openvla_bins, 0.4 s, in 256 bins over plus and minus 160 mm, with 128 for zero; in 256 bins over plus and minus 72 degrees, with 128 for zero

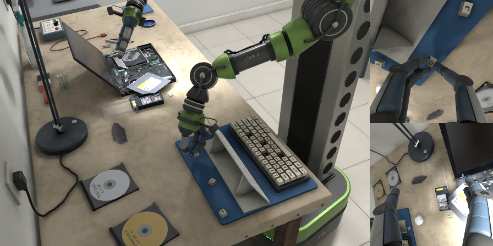R -220 -248 1254, -35 90 26, -15 -33 93, 126, tips 0 -75 146, 12 74 147, -12 74 147. L 26 80 1108, 7 76 64, -61 54 -58, 5, tips 0 12 145, 12 -14 147, -12 -7 146. Base. Camera 824, -7 -76 -64

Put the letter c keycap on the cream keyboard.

128 128 128 128 128 128 255 128 128 128 128 128 128 128 128 128 108 125 103 123 106 131 2 128 128 128 128 128 128 128 128 128 128 128 128
